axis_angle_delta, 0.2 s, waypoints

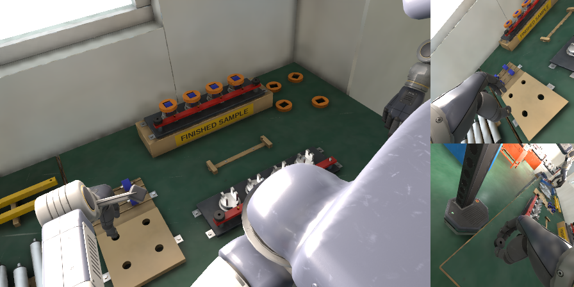R 317 -407 60, 0 0 -100, -24 97 0, 20, tips 15 29 124, 24 64 125, 6 65 125, -10 40 63, -21 39 56. L 423 400 153, 1 0 -100, -96 28 0, 33, tips 16 -23 124, 23 -71 125, 6 -71 125, -10 -40 66, -21 -39 60. Base. Camera -83 385 760, 66 -33 -68, -51 -86 -8

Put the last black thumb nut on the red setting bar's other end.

right position: 1.4 5.3 2.5; rotation: 0.00 0.01 1.00 8.5; gripper: 0.5; thumb: 0.1 1.3 -0.4; index: -0.1 -0.7 -0.2; middle: -0.1 -0.7 -0.2; ring: 0.0 0.0 -0.3; little: 0.1 0.1 -0.2
left position: 0.0 0.0 0.0; gripper: 3.3; thumb: 0.0 0.0 0.0; index: 0.0 0.0 0.0; middle: 0.0 0.0 0.0; ring: 0.0 0.0 -0.1; little: 0.0 0.0 0.0
base: 0.0 0.0 0.0
